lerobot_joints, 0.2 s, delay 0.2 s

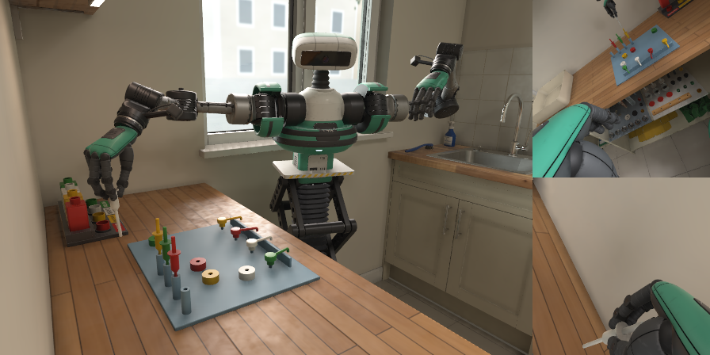R joints 113 77 -102 68 69 -60 33, 539 -648 218, 6 -7 -100, 79 -61 9, 8, tips 16 35 124, 24 56 125, 5 59 125, -10 40 58, -21 40 52. L joints 114 91 -70 129 128 -84 -15, 299 236 337, 0 0 -100, -46 89 0, 96, tips 15 12 123, 21 -106 124, 4 -106 125, -13 -107 122, -28 -104 102. Torso joints 299. Base. Camera 1295 -510 438, -94 23 -26, 24 97 0
{"right_j1.pos": 112.7, "right_j2.pos": 77.5, "right_j3.pos": -102.5, "right_j4.pos": 68.3, "right_j5.pos": 69.3, "right_j6.pos": -60.4, "right_j7.pos": 32.9, "right_grip.pos": 9, "right_thumb_x.pos": 15.8, "right_thumb_y.pos": 34.5, "right_thumb_z.pos": 123.8, "right_index_x.pos": 24.1, "right_index_y.pos": 56.4, "right_index_z.pos": 125.2, "right_middle_x.pos": 5.5, "right_middle_y.pos": 59.1, "right_middle_z.pos": 125.3, "right_ring_x.pos": -9.6, "right_ring_y.pos": 40.4, "right_ring_z.pos": 57.6, "right_little_x.pos": -21.2, "right_little_y.pos": 40.2, "right_little_z.pos": 52.4, "left_j1.pos": 113.8, "left_j2.pos": 90.9, "left_j3.pos": -70.3, "left_j4.pos": 128.6, "left_j5.pos": 127.5, "left_j6.pos": -84.3, "left_j7.pos": -15.1, "left_grip.pos": 100, "left_thumb_x.pos": 15.1, "left_thumb_y.pos": 12.0, "left_thumb_z.pos": 123.1, "left_index_x.pos": 21.1, "left_index_y.pos": -105.7, "left_index_z.pos": 124.2, "left_middle_x.pos": 4.0, "left_middle_y.pos": -106.2, "left_middle_z.pos": 125.3, "left_ring_x.pos": -12.5, "left_ring_y.pos": -106.9, "left_ring_z.pos": 121.5, "left_little_x.pos": -28.1, "left_little_y.pos": -104.4, "left_little_z.pos": 102.2, "t1.pos": 298.5, "forward.pos": 0.0, "left.pos": 0.0, "turn_left.pos": 0.0}

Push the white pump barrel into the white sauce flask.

{"right_j1.pos": 115.3, "right_j2.pos": 91.3, "right_j3.pos": -97.4, "right_j4.pos": 76.6, "right_j5.pos": 67.0, "right_j6.pos": -66.0, "right_j7.pos": 26.8, "right_grip.pos": 0, "right_thumb_x.pos": 16.3, "right_thumb_y.pos": 48.7, "right_thumb_z.pos": 118.8, "right_index_x.pos": 22.8, "right_index_y.pos": 50.6, "right_index_z.pos": 123.3, "right_middle_x.pos": 5.4, "right_middle_y.pos": 50.8, "right_middle_z.pos": 122.0, "right_ring_x.pos": -10.1, "right_ring_y.pos": 42.9, "right_ring_z.pos": 55.8, "right_little_x.pos": -21.1, "right_little_y.pos": 40.8, "right_little_z.pos": 51.1, "left_j1.pos": 113.8, "left_j2.pos": 91.0, "left_j3.pos": -70.3, "left_j4.pos": 128.7, "left_j5.pos": 127.5, "left_j6.pos": -84.3, "left_j7.pos": -15.1, "left_grip.pos": 100, "left_thumb_x.pos": 15.1, "left_thumb_y.pos": 12.0, "left_thumb_z.pos": 123.1, "left_index_x.pos": 21.1, "left_index_y.pos": -105.7, "left_index_z.pos": 124.2, "left_middle_x.pos": 4.0, "left_middle_y.pos": -106.2, "left_middle_z.pos": 125.3, "left_ring_x.pos": -12.5, "left_ring_y.pos": -106.9, "left_ring_z.pos": 121.5, "left_little_x.pos": -28.1, "left_little_y.pos": -104.4, "left_little_z.pos": 102.2, "t1.pos": 298.5, "forward.pos": 0.0, "left.pos": -0.1, "turn_left.pos": 0.0}
